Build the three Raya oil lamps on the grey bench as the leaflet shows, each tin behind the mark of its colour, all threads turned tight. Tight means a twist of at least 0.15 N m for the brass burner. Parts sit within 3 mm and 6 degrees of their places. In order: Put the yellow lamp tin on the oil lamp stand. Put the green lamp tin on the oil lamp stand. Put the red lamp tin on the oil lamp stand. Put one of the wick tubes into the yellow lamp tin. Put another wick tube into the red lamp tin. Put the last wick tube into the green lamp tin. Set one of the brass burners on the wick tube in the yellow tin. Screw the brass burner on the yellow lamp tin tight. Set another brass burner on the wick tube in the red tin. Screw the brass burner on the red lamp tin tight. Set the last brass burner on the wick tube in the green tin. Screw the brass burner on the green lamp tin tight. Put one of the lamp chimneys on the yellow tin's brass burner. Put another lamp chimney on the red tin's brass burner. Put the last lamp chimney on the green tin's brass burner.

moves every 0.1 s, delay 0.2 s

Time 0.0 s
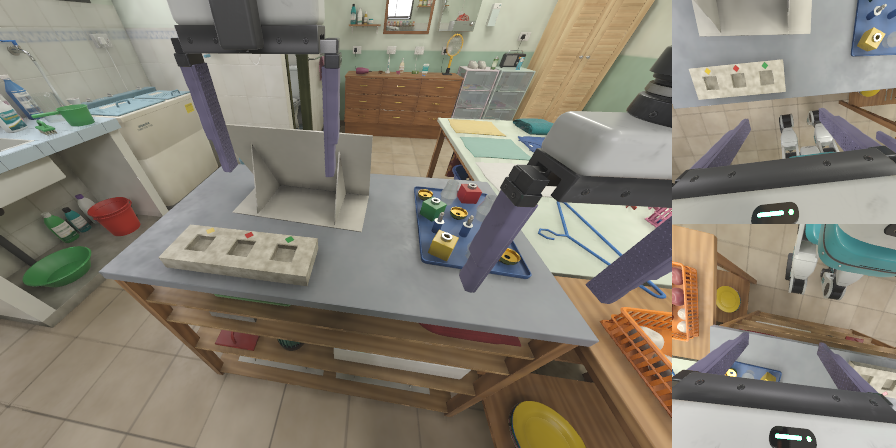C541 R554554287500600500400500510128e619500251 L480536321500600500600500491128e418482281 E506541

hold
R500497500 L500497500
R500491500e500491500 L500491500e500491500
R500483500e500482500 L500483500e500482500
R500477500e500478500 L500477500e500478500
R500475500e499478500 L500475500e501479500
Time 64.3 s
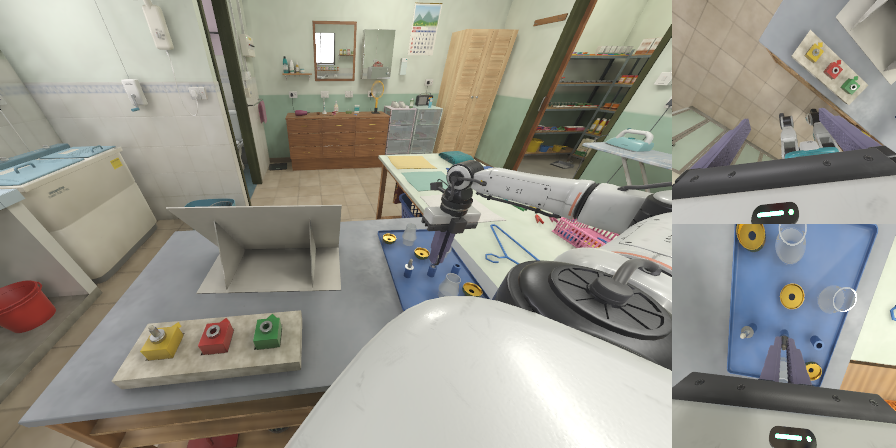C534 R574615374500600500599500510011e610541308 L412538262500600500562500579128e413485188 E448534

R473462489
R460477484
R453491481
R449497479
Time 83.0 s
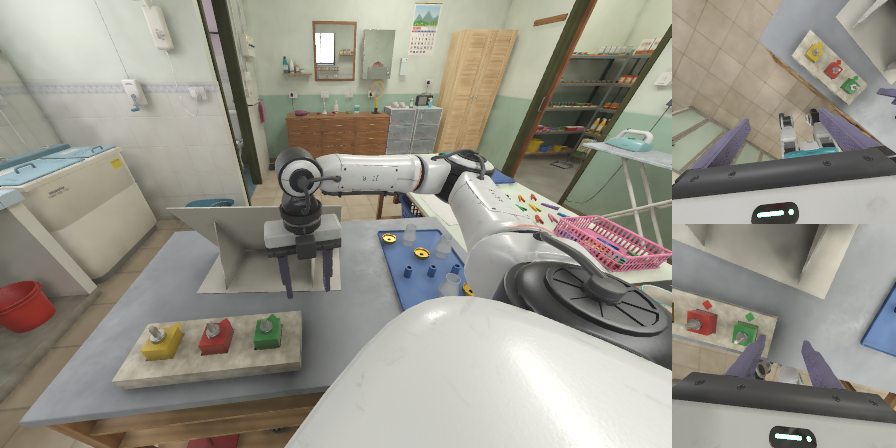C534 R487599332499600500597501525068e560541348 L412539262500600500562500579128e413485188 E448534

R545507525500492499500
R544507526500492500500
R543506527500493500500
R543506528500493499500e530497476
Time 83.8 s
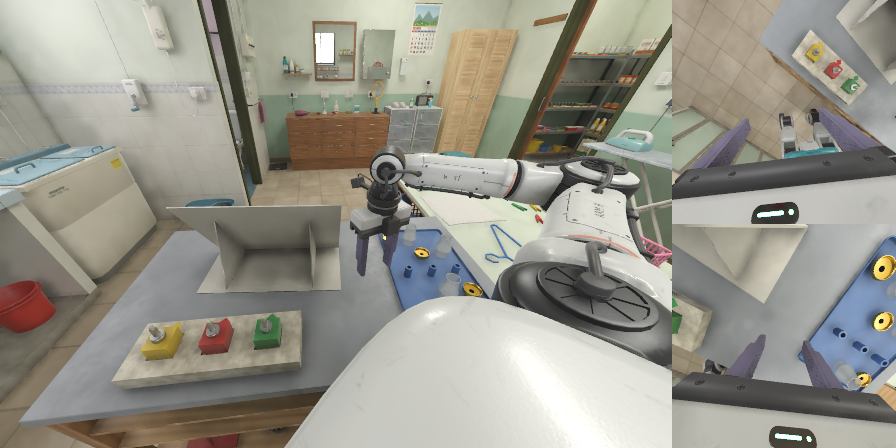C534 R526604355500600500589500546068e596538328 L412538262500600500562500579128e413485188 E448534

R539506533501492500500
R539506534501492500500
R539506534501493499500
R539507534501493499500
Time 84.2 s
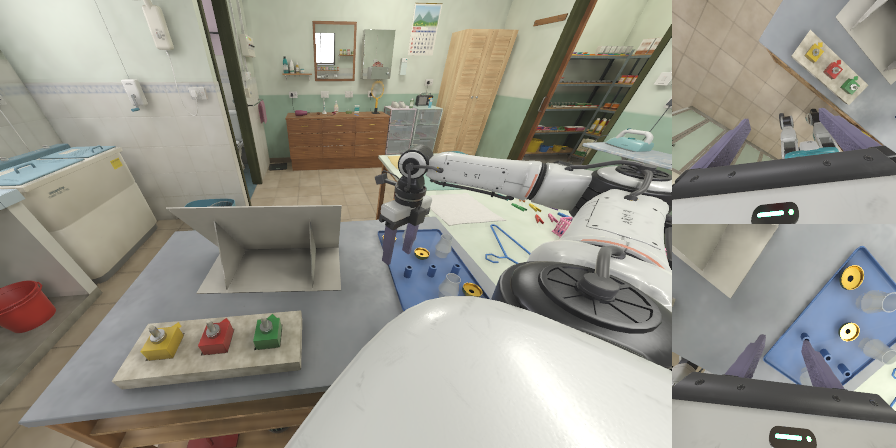C534 R544607369500600499582501557068e601538321 L412538262500600500562500579128e413485188 E448534

R538507535501492500500
R538508534501492500500e496504506
R534512531501493499500
R527517526501494499500
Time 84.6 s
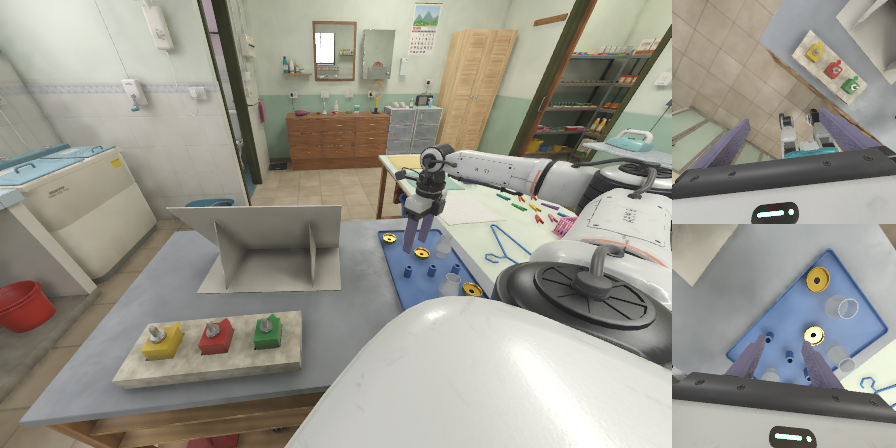C534 R561610384499600499575501566068e601537321 L412538262500600500562500579128e413485188 E448534

R515521514
R504521505
R500514501
hold
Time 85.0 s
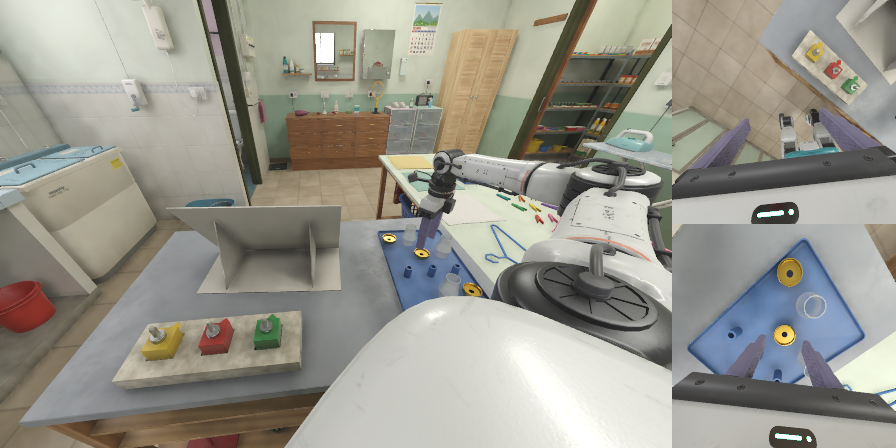C534 R573617394500600499570501572068e598538325 L412539262500600500562500579128e413485187 E448534

R499501500
hold
hold
R499505500
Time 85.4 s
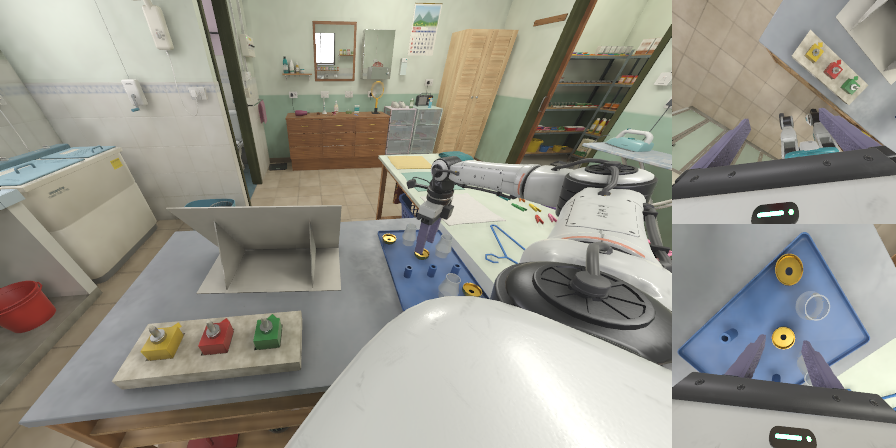C534 R573621395500600500570500572068e598538326 L412539262500600500562500579128e413485188 E448534

R498511500
R498516500
R499518500
R501515500
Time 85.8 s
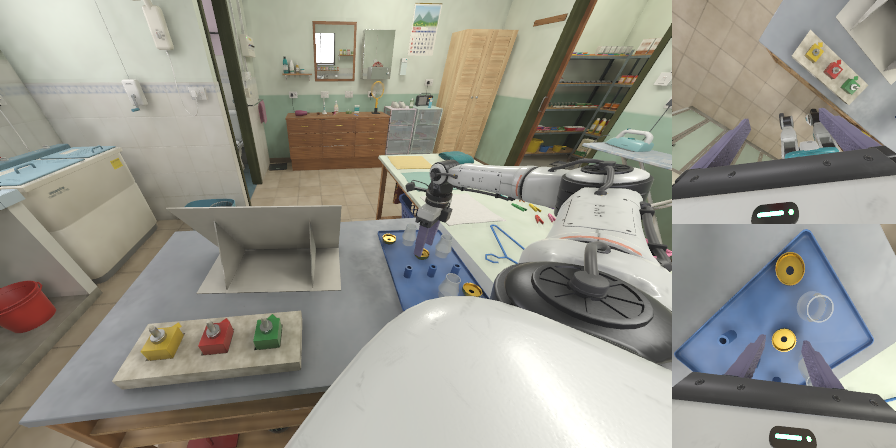C534 R572624395500600500570500572068e597539326 L412539262500600500562500579128e413485188 E448534

R500510500
hold
R500501500
hold
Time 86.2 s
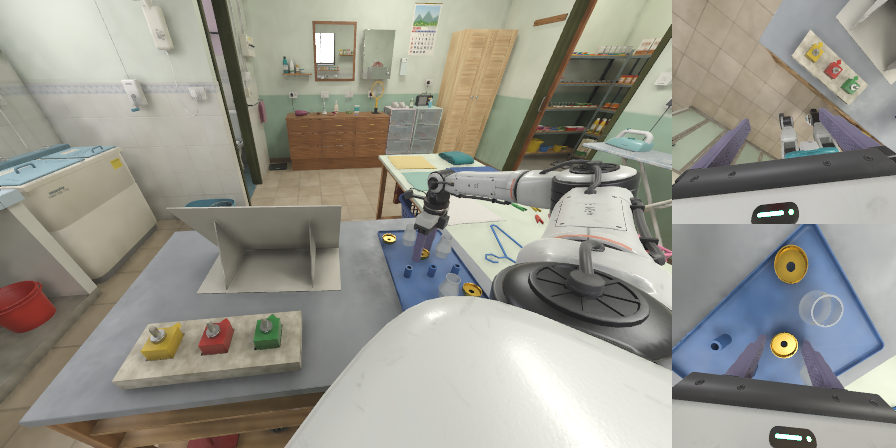C534 R572630395500600500570500572068e596539327 L412539262500600500562500579128e413485188 E448534

R500500500500500500471
R500500500
hold
hold
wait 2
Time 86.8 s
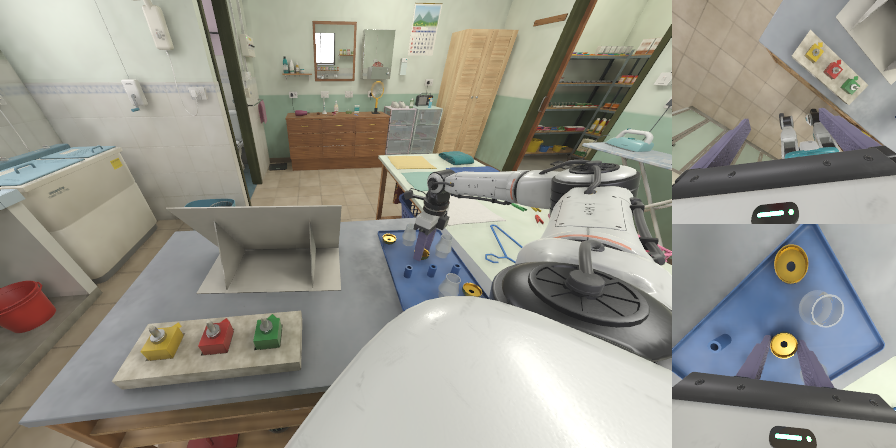C534 R573630395500600500570500572048e596539327 L412539262500600500562500579128e413485188 E448534

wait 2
R500492500
R499482499
R493471493500499500500
R485466486500497500500e510500490
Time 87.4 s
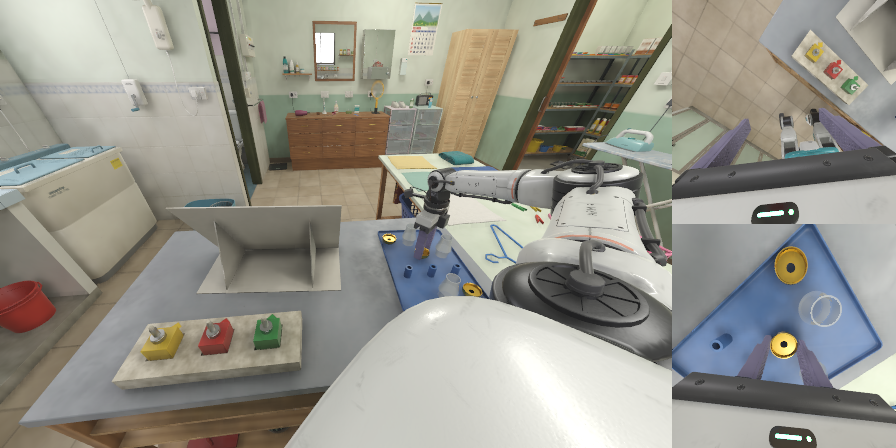C534 R572628395500600500570500572048e596539327 L412539262500600500562500579128e413485188 E448534

R475474476499495500500e510501488
R466486468499494500500
R461492464499493500500
R460493463499493501500
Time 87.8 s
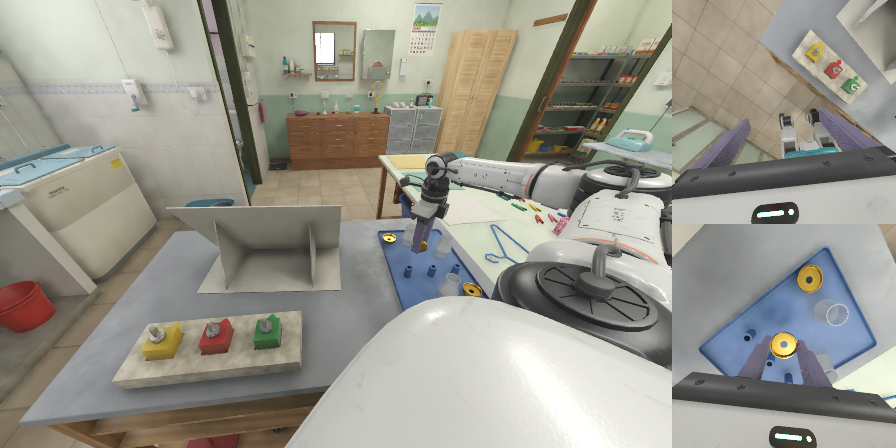C534 R564616387500600501566499575048e600538323 L412538262500600500562500579128e413485188 E448534

R460493463499493501500
R460493463499493500500e498502503
R459493463499493500500e495504507
R459493463498493500500e493503510
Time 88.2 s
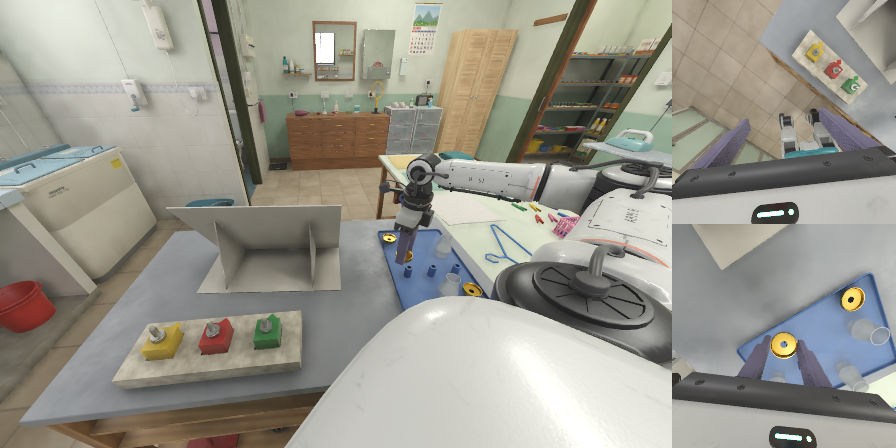C534 R547612371500600501557499582048e602537320 L412538262500600500562500579128e413485188 E448534

R459493464499493501500e489502513
R458493465499493500500e484503518
R457493467499493500500
R457493468499492500500
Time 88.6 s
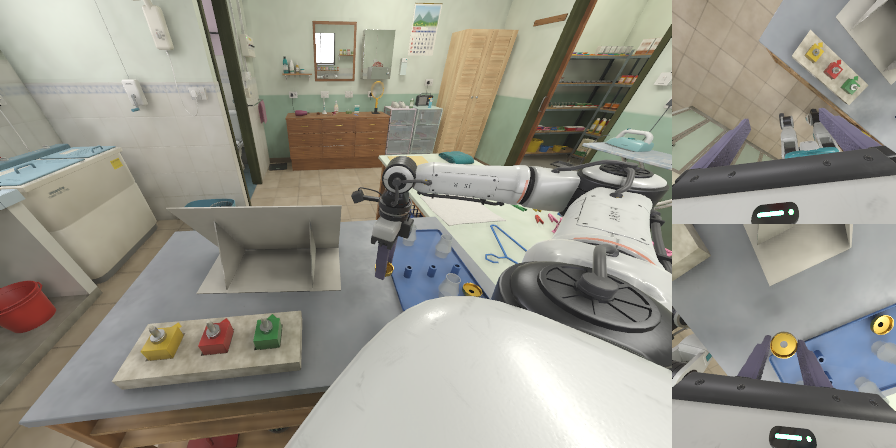C534 R529609355500600501548499587048e599538324 L412539262500600500562500579128e413485188 E448534

R455493470499492501500
R454492472499493501500
R453492474499493500500
R452492476500493500500e449501526 Le500499500
